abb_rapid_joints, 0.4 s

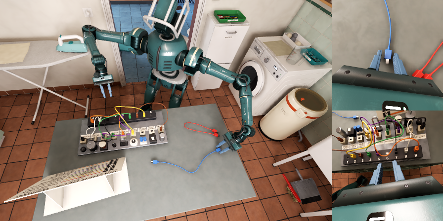R joints 110 61 -104 117 -87 52 13, 489 -169 189, 43 43 -79, 69 -72 -1, 28. L joints 74 90 -96 67 -44 60 -83, 405 594 21, 42 -38 -83, -68 -73 0, 32. Torso joints 387. Base. Camera 916 402 968, -53 -21 -82, -45 89 6
T_ROB_R: MoveAbsJ [110.0,61.1,-103.9,116.8,-87.3,52.2,13.4], vmax, fine, tool0;
T_ROB_R: g_MoveTo 28.0;
T_ROB_L: MoveAbsJ [73.6,89.8,-95.9,67.2,-44.3,60.1,-83.2], vmax, fine, tool0;
T_ROB_L: g_MoveTo 32.0;
Set_torso [387.1];
Set_base [0.0,0.0,0.0];

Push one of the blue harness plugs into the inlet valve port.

T_ROB_L: MoveAbsJ [76.6,92.7,-91.1,69.2,-49.6,65.9,-78.5], vmax, fine, tool0;
